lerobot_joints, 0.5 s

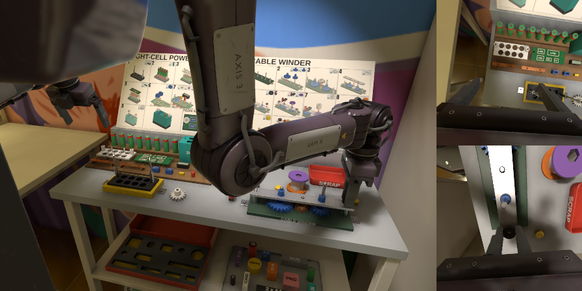R joints 1 2 46 89 0 -91 48, 343 -508 62, 0 0 -100, 100 -7 0, 22. L joints -20 1 -2 127 0 -87 2, 408 218 184, 34 0 -94, 0 -100 0, 110. Torso joints 882. Base. Camera -238 -291 457, 89 16 -43, 19 -98 1
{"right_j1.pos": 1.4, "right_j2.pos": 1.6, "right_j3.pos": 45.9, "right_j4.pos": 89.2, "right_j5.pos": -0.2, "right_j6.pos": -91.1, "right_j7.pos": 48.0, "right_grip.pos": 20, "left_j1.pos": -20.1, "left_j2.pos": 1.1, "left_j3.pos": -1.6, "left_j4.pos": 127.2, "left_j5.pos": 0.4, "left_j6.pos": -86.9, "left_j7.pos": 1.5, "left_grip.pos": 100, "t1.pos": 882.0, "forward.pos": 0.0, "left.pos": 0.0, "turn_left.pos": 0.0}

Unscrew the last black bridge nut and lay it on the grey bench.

{"right_j1.pos": 3.0, "right_j2.pos": 2.6, "right_j3.pos": 52.3, "right_j4.pos": 87.2, "right_j5.pos": -31.0, "right_j6.pos": -91.2, "right_j7.pos": 4.8, "right_grip.pos": 0, "left_j1.pos": -20.1, "left_j2.pos": 1.1, "left_j3.pos": -1.6, "left_j4.pos": 127.2, "left_j5.pos": 0.4, "left_j6.pos": -86.9, "left_j7.pos": 1.5, "left_grip.pos": 100, "t1.pos": 882.1, "forward.pos": 0.0, "left.pos": 0.0, "turn_left.pos": 0.0}
